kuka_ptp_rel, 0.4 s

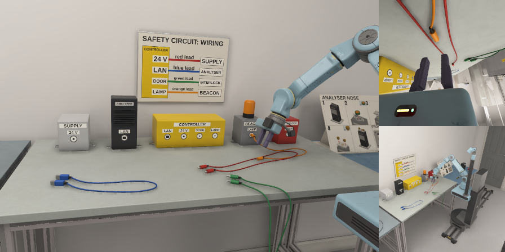R joints 5 47 39 105 -12 37 -88, 512 269 891, -11 42 -90, -97 -24 0, 26. Torso joints 509. Base. Camera -461 850 1230, 93 -26 -25, -26 -96 6

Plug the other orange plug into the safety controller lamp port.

PTP_REL {A1 0.09, A2 1.60, A3 0.39, A4 -0.44, A5 -1.66, A6 0.87, A7 -2.68}
